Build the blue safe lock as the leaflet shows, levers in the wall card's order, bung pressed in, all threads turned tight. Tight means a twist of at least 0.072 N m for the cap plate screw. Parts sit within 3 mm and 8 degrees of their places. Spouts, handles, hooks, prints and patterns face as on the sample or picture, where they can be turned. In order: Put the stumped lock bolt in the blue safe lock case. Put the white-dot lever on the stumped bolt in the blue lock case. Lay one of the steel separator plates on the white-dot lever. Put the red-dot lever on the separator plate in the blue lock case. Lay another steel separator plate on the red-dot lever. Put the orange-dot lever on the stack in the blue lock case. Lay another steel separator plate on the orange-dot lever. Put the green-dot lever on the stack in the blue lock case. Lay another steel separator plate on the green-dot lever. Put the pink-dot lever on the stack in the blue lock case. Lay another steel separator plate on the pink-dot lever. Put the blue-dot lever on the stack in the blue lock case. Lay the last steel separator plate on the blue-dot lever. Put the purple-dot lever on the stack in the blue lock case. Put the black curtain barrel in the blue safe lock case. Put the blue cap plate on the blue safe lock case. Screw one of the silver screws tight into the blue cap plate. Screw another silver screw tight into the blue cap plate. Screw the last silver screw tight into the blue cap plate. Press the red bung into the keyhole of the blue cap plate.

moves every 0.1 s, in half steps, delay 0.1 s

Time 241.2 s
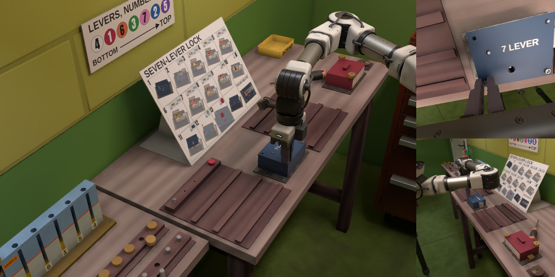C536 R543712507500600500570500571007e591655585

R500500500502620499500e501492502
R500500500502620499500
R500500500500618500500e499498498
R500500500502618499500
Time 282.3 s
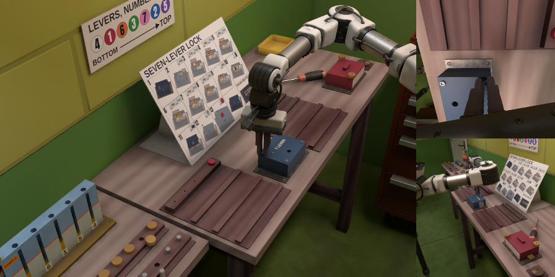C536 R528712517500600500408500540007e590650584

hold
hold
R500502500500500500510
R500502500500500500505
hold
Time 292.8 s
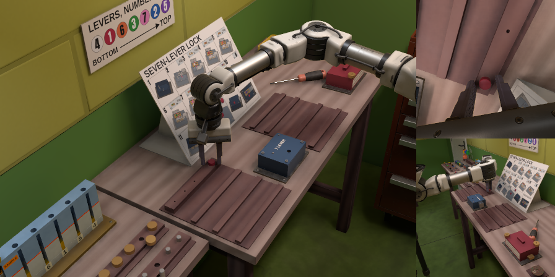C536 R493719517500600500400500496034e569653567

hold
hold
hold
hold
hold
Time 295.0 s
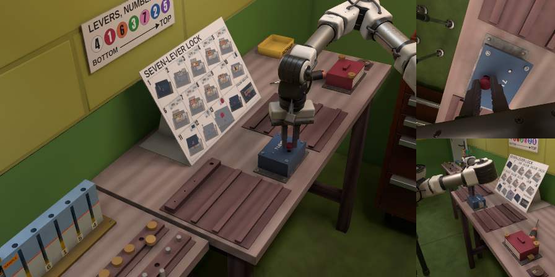C536 R547708519500600500400500496017e604642589

hold
hold
hold
R497504499
R497510499
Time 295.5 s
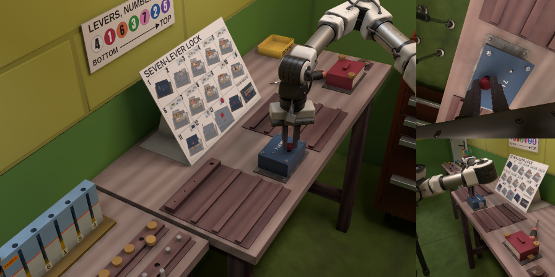C536 R547708519500600500400500496017e603642589

R497512499
R499510498
R500510500
R500510500
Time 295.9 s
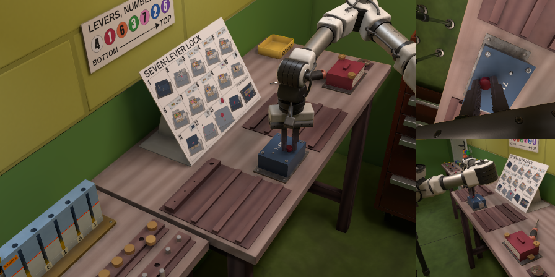C536 R546710519500600500400500496017e603643589

R500510500
R500514500
R500518500
R500520500
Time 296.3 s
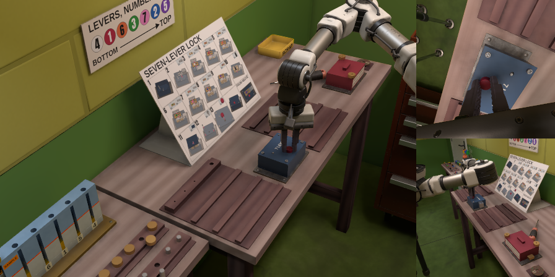C536 R546711519500600500400500496017e602644589

R500522500
hold
hold
R499514498
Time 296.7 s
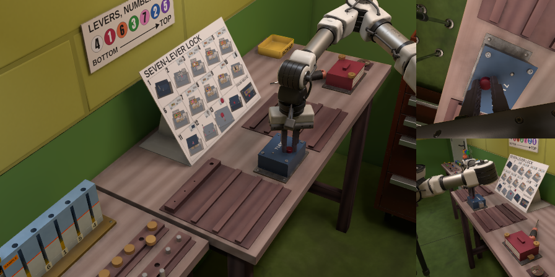C536 R546712519500600501400500496017e602644589

R499510498
R499506498
R499502498
R499500498498500501500
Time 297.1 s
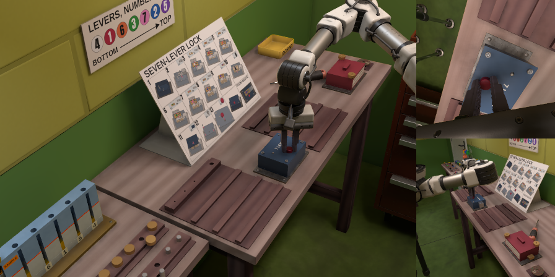C536 R546712519501600501400501496017e602644589

R499498498
hold
hold
R499498498498500501513
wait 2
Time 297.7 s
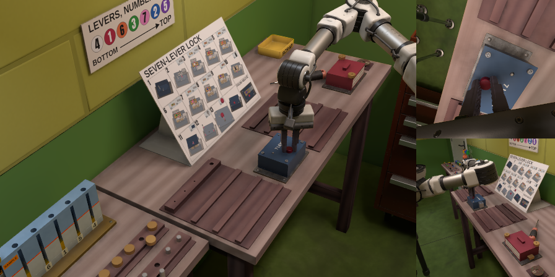C536 R546711519500600500400500496022e603644589

hold
hold
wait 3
R500486500500500500540
R500470500500500500540
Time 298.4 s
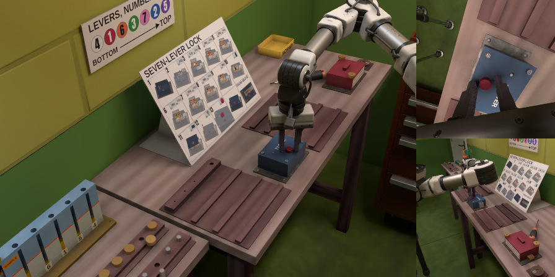C536 R546711518500600500400500496030e603643589

R501450502502500499540
R501434502502500499540
R498426501500500500530e507472495
R500428500
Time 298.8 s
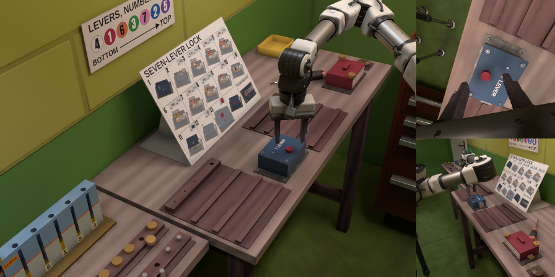C536 R546699519500600500400500496071e604637588

R500444500
R500464500
R500484500
R500494500
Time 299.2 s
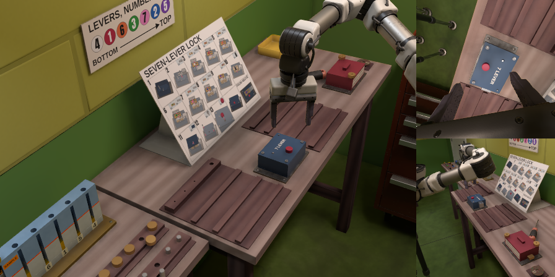C536 R546689518500600500400500496080e605634588

hold
hold
hold
hold
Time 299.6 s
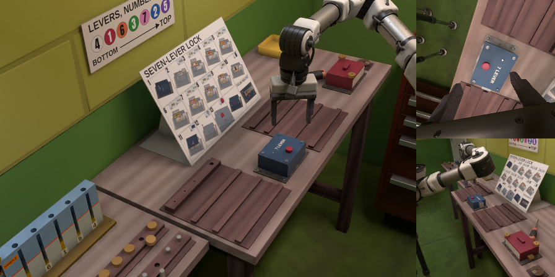C536 R546689518500600500400500496080e605634587

hold
hold
hold
hold
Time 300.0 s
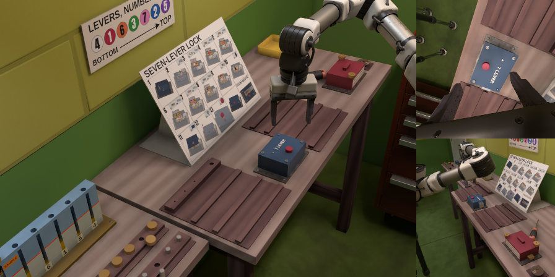C536 R546689518500600500400500496080e605634588

hold
hold
hold
hold
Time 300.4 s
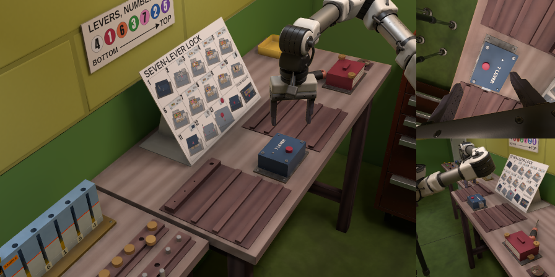C536 R546689518500600500400500496080e605634588

done
